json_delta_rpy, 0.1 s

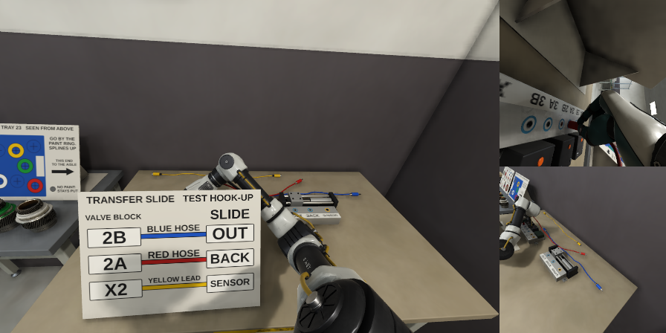R 548 -320 69, 65 19 -73, -26 97 1, 0, tips 11 43 122, 16 54 126, 6 44 67, -10 41 59, -22 40 54. Base. Head -50 30. Camera 80 -72 560, 53 -66 -54, -76 -65 5

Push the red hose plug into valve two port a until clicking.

{"arm": {"position": {"x": -0.1, "y": 0.1, "z": -0.3}}}
